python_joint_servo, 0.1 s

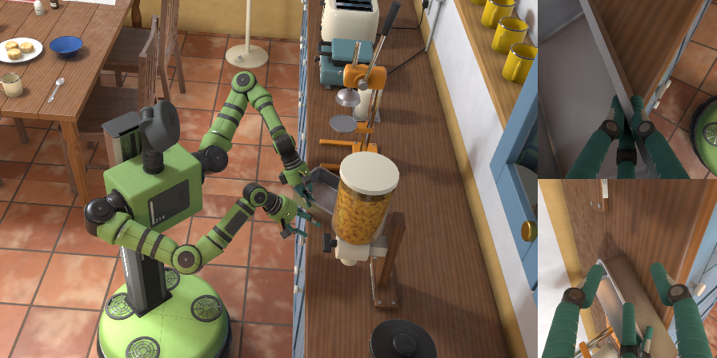R joints 75 -22 -58 81 -145 80 94, 471 303 104, 50 62 -60, 6 -72 -69, 57. L joints 44 130 -45 139 -88 41 36, 364 420 46, 60 7 -80, 12 -99 0, 7. Torso joints 596. Camera 1272 -708 1501, -51 52 -69, 67 74 6
right.servo_j([1.315, -0.380, -1.015, 1.406, -2.526, 1.390, 1.635])
right.gripper.move(0.057)
left.servo_j([0.767, 2.267, -0.784, 2.425, -1.543, 0.718, 0.635])
left.gripper.move(0.007)
torso.move(0.596)

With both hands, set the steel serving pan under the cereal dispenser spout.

right.servo_j([1.315, -0.381, -1.015, 1.404, -2.527, 1.390, 1.635])
left.servo_j([0.892, 2.280, -0.898, 2.393, -1.327, 0.717, 0.219])
left.gripper.move(0.000)
